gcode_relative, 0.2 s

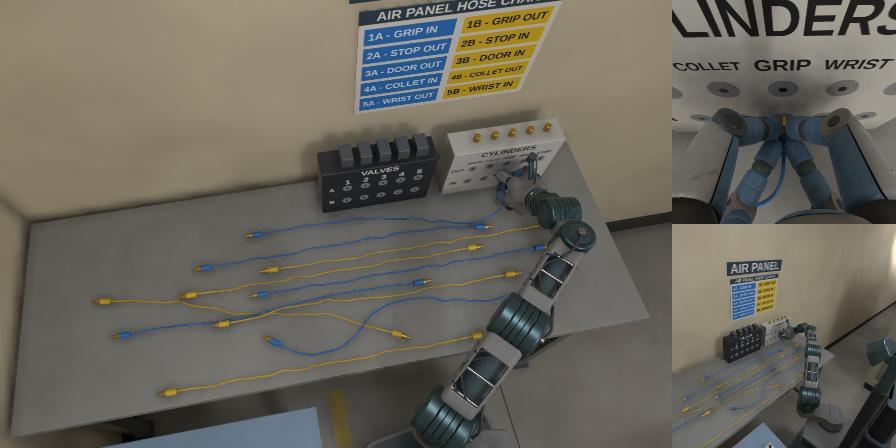R 694 -337 74, 72 -12 -68, -60 -61 -52, 10, tips 0 -15 157, 15 0 157, 0 14 157, -15 0 158. Base. Camera 176 332 1226, 43 -16 -89, -33 -94 1

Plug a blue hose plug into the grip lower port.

G91 G1 X0.0 Y0.0 Z0.0 A0.0 B0.0 C0.0 S0.0
